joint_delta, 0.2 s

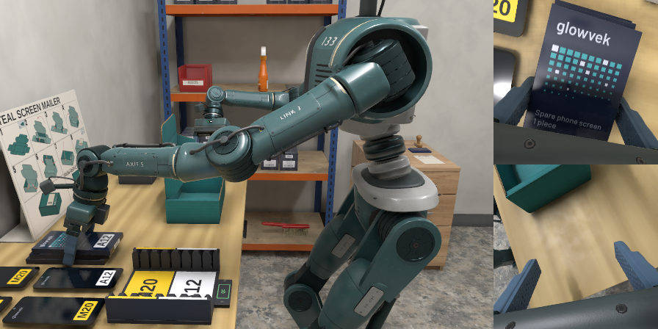R joints 19 55 -17 93 89 -85 -63, 435 -314 862, 5 56 -83, 97 -22 -9, 90. L joints 59 11 -48 38 38 -69 21, 669 198 796, 29 2 -96, 2 -100 -1, 90. Torso joints 406. Base. Camera 275 1017 1252, 3 -95 -30, -100 -3 0

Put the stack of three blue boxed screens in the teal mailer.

L495506502513502498503492 B500500500
